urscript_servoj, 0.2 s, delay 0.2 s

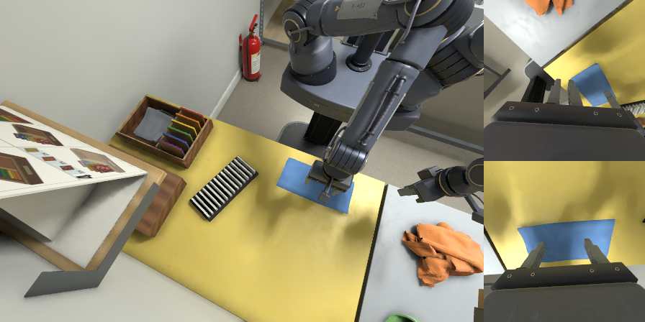R joints -64 78 -51 94 51 47 -5, 432 35 87, 0 0 -100, 1 -100 0, 78. L joints -16 33 -37 117 15 39 20, 370 251 151, -9 -20 -98, 75 -66 7, 14. Torso joints 584. Base. Camera 740 -70 801, -36 -21 -91, -43 90 -4
servoj([-1.1162, 1.3546, -0.8942, 1.6486, 0.8981, 0.8149, -0.0905]) # right
rq_move(73) # right
servoj([-0.2826, 0.5705, -0.6530, 2.0432, 0.2610, 0.6808, 0.3533]) # left
rq_move(223) # left
set_torso([0.584])
set_base([0.000, 0.000, 0.0000])

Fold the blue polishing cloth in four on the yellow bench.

servoj([-1.1078, 1.3691, -0.8937, 1.6436, 0.9129, 0.8099, -0.1033]) # right
servoj([-0.2834, 0.5700, -0.6526, 2.0461, 0.2613, 0.6783, 0.3536]) # left
set_base([0.000, 0.000, -0.0001])
